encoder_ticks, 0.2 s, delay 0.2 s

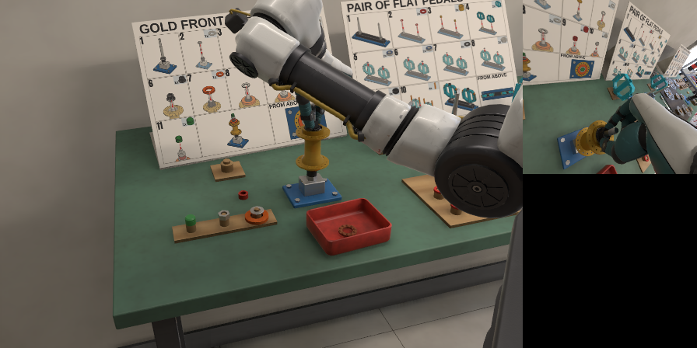R joints 26 15 88 -26 -111 78, 455 -430 143, 0 0 -100, -9 -100 0, 5, tips 14 32 124, 16 59 125, 6 45 62, -10 43 56, -22 42 51. Torso joints 457. Base. Camera 164 245 458, 44 -75 -50, -87 -49 -4
2341,2215,3050,1756,780,2941,5,14,32,124,16,59,125,6,45,62,-10,43,56,-22,42,51,457,0,0,2048

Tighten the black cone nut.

2278,2250,3145,1832,861,2789,7,14,30,124,16,62,125,6,45,62,-11,42,56,-21,42,51,457,0,0,2048
